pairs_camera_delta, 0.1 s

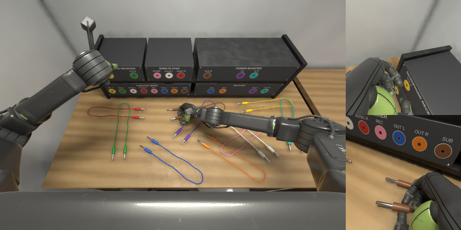R 31 17 746, -51 52 68, -15 -84 52, 4, tips 18 32 106, 18 58 108, 6 44 74, -10 40 66, -22 39 59. L -239 -180 543, 24 -26 93, 97 5 -23, 14, tips 17 -26 106, 18 -67 108, 6 -43 75, -10 -40 66, -21 -39 60. Base. Head 0 58. Camera 641, 0 -52 -85

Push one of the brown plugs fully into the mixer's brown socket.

R: position x=+0 y=+1 z=+1 rotation rx=-0.1 ry=+0.0 rz=+0.0 grip=-4 thumb thumb_x=+0 thumb_y=+4 thumb_z=-2 index index_x=+0 index_y=-5 index_z=-3 middle middle_x=+0 middle_y=+0 middle_z=-3 ring ring_x=+0 ring_y=+0 ring_z=-3 little little_x=+1 little_y=+0 little_z=-3 | L: position x=+0 y=+0 z=+0 grip=+1 thumb thumb_x=+0 thumb_y=+0 thumb_z=+0 index index_x=+0 index_y=+0 index_z=+0 middle middle_x=+0 middle_y=+0 middle_z=+0 ring ring_x=+1 ring_y=+0 ring_z=+0 little little_x=+1 little_y=+0 little_z=+0 | base forward=+0 left=+0 turn_left=+0.0
